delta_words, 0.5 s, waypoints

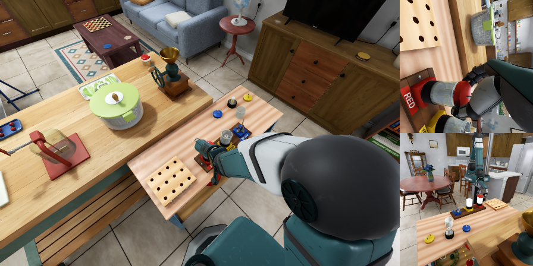R 38 667 353, 29 83 47, -83 -2 55, 53, tips 15 13 124, 24 81 125, 6 81 125. Base. Head 50 57. Camera 805, 0 84 54, 100 0 0

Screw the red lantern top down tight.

R right 2 up 1 away 2 tipnear 21 cw 41 tipleft 31 close 20t501513499i500493500m500493499 B500500500
